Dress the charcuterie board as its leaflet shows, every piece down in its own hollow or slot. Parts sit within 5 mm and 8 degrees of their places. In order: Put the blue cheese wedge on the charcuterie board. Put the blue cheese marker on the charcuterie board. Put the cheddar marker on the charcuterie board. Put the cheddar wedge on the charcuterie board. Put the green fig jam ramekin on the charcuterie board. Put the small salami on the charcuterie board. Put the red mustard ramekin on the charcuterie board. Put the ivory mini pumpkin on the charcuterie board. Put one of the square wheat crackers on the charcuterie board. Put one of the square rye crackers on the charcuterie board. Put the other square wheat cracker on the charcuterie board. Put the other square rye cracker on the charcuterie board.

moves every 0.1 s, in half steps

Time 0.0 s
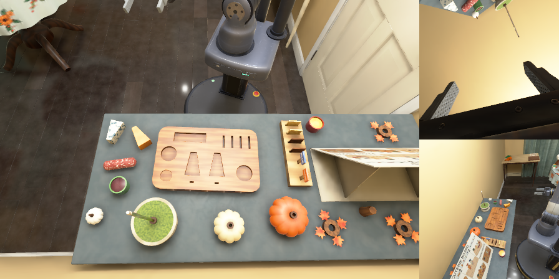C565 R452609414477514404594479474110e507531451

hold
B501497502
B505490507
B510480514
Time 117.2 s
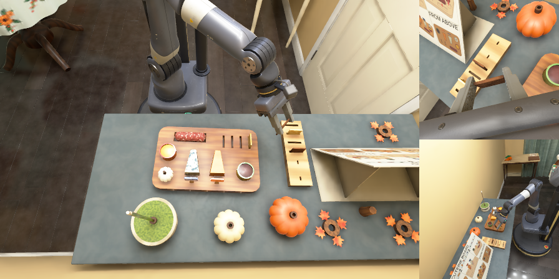C565 R558640327550575457434501425046e469579408

R452504502500466500500
R450510503500466500500
R448516505500466500500
R447522506500464500500
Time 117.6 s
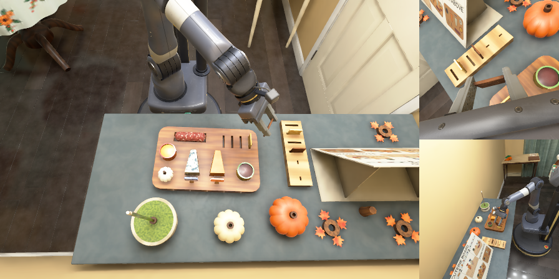C565 R548642328559575471455501411046e464578410

R447532506500464500500
R447540506498464501500
R452548507498466501500
R458552508501468502500
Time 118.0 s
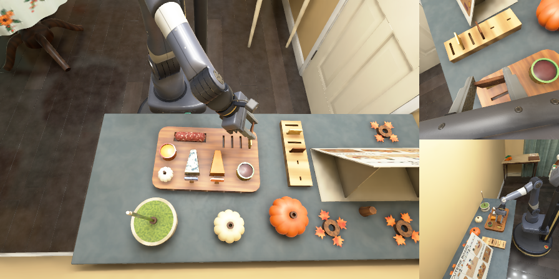C565 R537651330565575487480500402046e463579407

R471550507501474502500
R483544504500480500500
R492534503500488500500
R496524500
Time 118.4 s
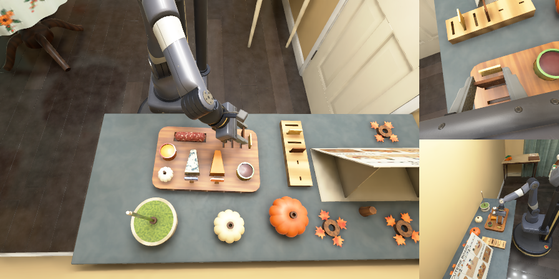C565 R533660330566575497495501400046e465580401

R498512501
hold
hold
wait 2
R500502500
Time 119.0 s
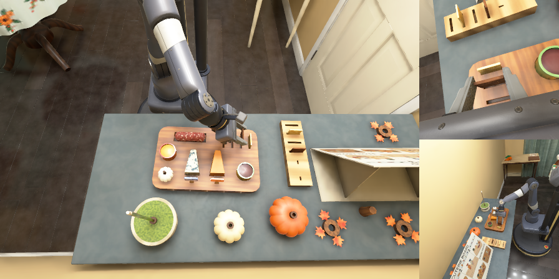C565 R533662330566575497495501400046e465580401

R502508499499500498500
R503510501
R500510500
R498508501
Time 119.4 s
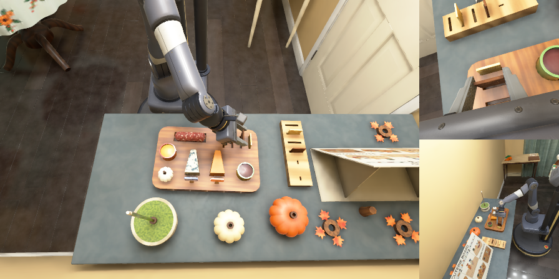C565 R534664330566575497495500400046e466580399

R498508501
R498510501
R498510501
R498512501
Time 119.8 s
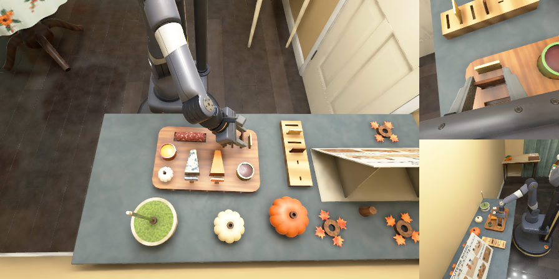C565 R534666330566575497495500400046e466580399

R498514501
R500518500
R500518500
R498510501
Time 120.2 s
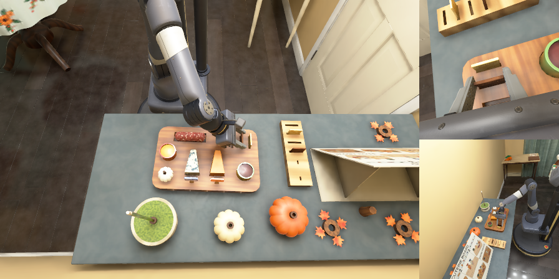C565 R534670330566575497495501400046e467581397

hold
hold
hold
R498500501500500500511
hold
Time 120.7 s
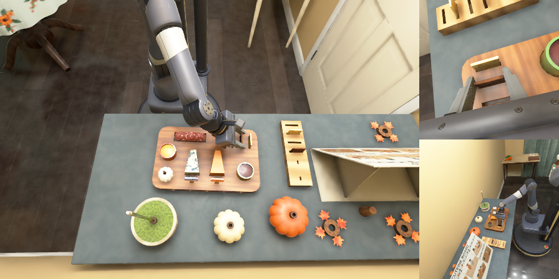C565 R533670330566575497495501400048e467581397

hold
hold
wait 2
R500478500
R500458500500504500500
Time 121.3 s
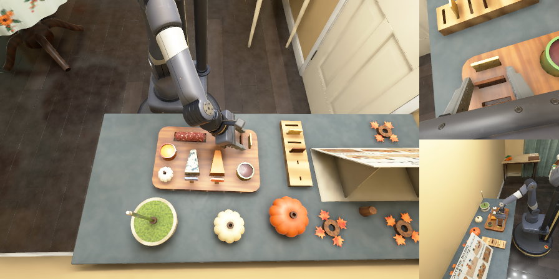C565 R534669330566575497495501400057e467581397

R505442504498516501500
R510436505499526503500
R518436510500532504500
R525446513502536506500
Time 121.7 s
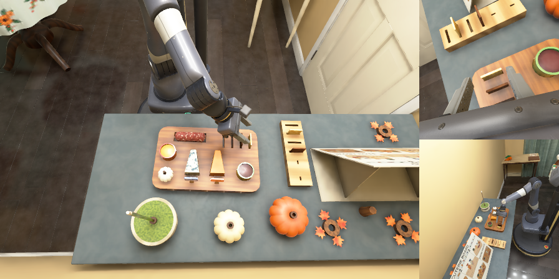C565 R536656331563576486478500402057e463579408

R527458516503534508500
R530466517504534507505
R530472517503534505500
R531480516502532503500
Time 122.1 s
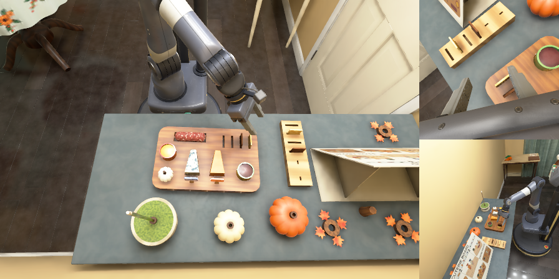C565 R542649335553580472454500411062e461578414

R534488516502532503500
R536496515502532503500
R536500515503534501500
R539504516502534499500
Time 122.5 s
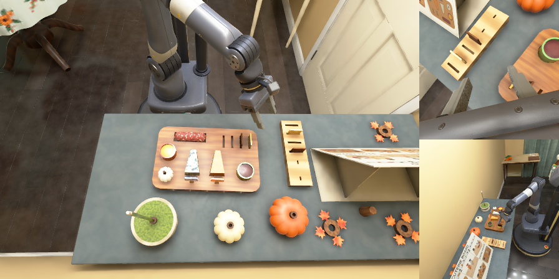C565 R550647338543582462434500425062e464578413

R540508515500534500500
R539510513499536498500
R539512513498536497500
R542514514498536497500
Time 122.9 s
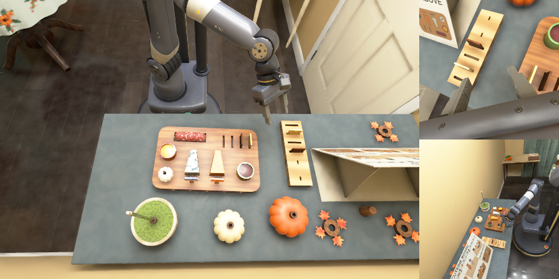C565 R559649340532581451417499445062e471579411

R542516514495536496500
R542518514495536496500
R544518513495536496500
R543520511493536497500
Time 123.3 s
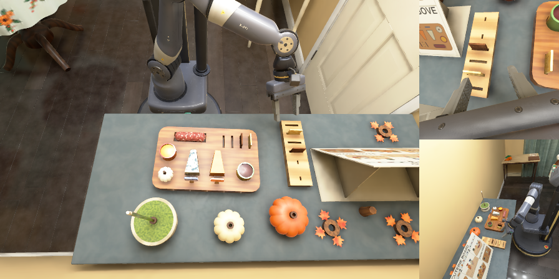C565 R568653343519578441405500469062e484582408

R541520512493534497500
R542520514494532499500
R538520511497530499500
R531518508497526499500
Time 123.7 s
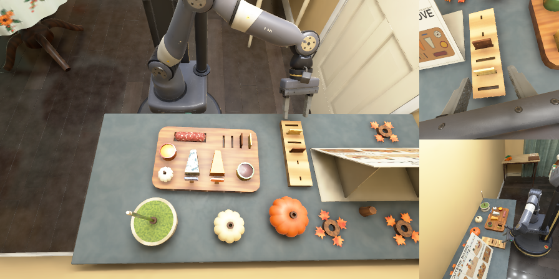C565 R578658345504576435400500494062e499588406

R519514504499518498500
R510510501499510498500
R504504500500504500500
R500500500500502500500
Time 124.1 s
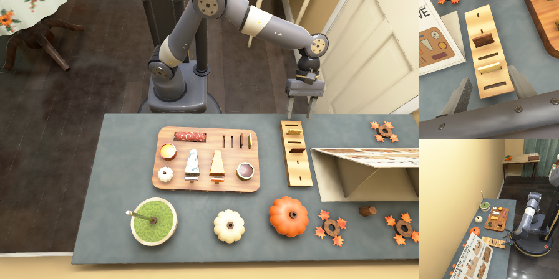C565 R581660346498575434400500503062e505592406

hold
hold
R499506487
R499516472500500500497
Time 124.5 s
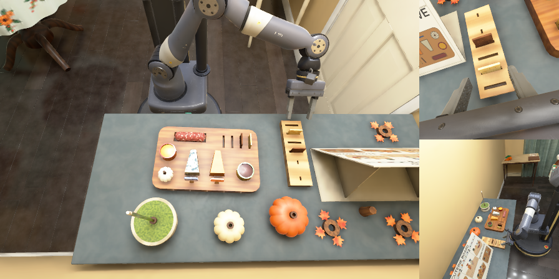C565 R581661345498575434400500503062e505592405

R496530464
R497536466500500500497
R498532478
R499526487500500500497
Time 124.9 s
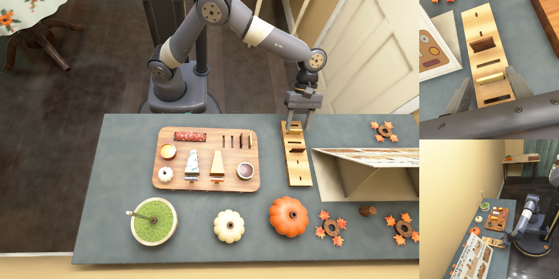C565 R581668338497575434400500504056e508595402

R497520492
R498516494
hold
hold
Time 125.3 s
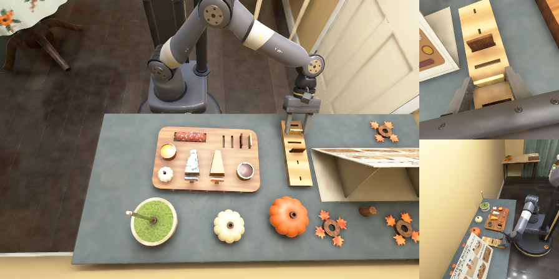C565 R581671337497575434400500504053e509596401

R498498501500500500497
hold
R498500501500500500497
R497498499
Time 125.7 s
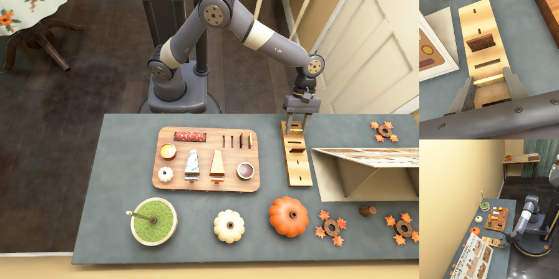C565 R581671337497575434400500504047e509596401

R497498499500500500497
hold
hold
hold
R498488501
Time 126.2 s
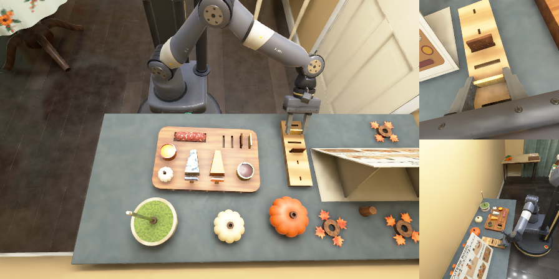C565 R581671337497575434400499504045e509596401

R498474501500498500496
R500462500500494500509
R497456499500490500500
R488444496499480498500
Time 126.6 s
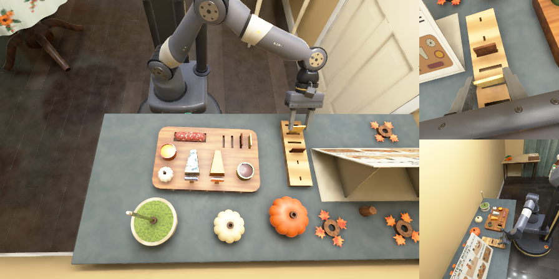C565 R581663337501575434400499498046e506593402

R480436494499472498500
R471438492500466500500
R466444491500464500500
R460448490500462500500
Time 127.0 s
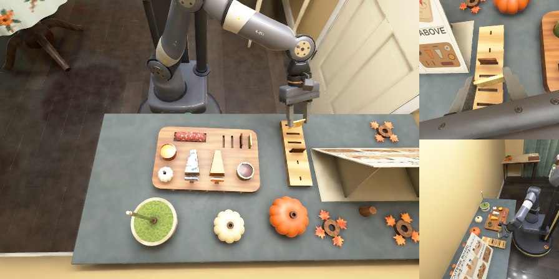C565 R574650335518575437404500472046e492585404

R457454489500462500500
R457460489500464500500
R453464490500464500500
R451470491500464500500
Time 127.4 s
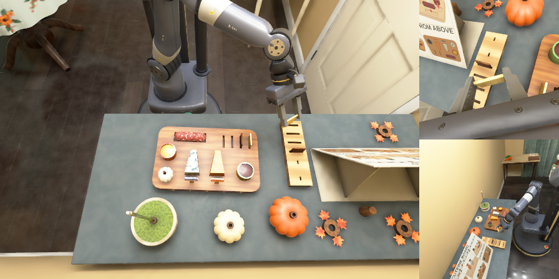C565 R565642333535575444415500447046e476580408

R449474490500464500500
R450482492501464502500
R450488492501466502500
R451494493500468500500
